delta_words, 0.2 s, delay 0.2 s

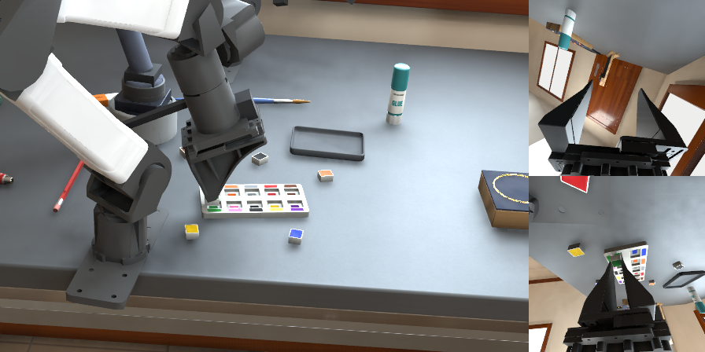R -31 598 964, 36 93 4, -11 -1 99, 15. L 196 499 1472, 78 38 -50, 48 16 86, 75. Camera 630, 3 51 86, 100 -7 0

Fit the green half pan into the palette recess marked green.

R right 3 down 3 tipaway 0 close 1
